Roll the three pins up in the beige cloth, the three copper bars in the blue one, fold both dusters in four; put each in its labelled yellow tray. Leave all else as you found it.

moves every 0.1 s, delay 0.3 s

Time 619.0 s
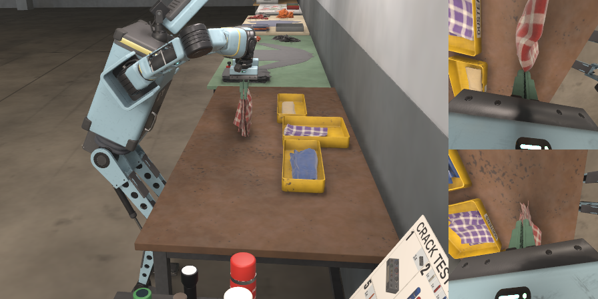C522 R516632716500600500400500510003e474564653 L520633756500600500400500510002e505592832

hold
hold
hold
L500499500
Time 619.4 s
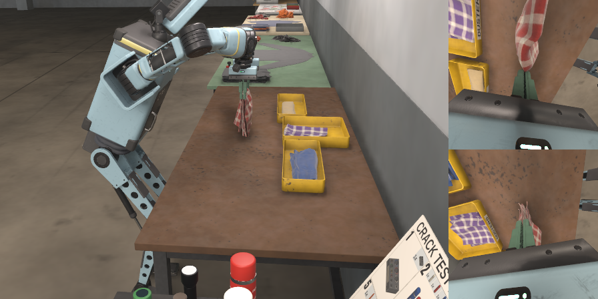C522 R516632716500600500401500512003e474564653 L520633756500600500401500512002e505592832

hold
hold
L499500500
hold
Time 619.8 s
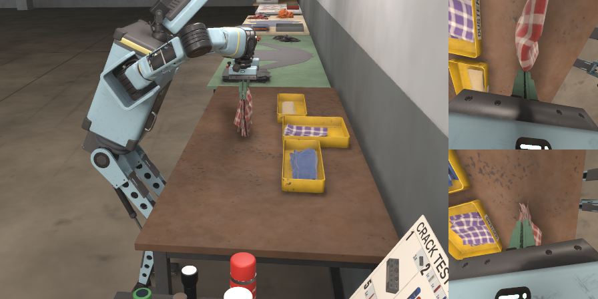C522 R516632716500600500401500512003e474564653 L520633756500600500401500512002e505592831

hold
hold
hold
hold
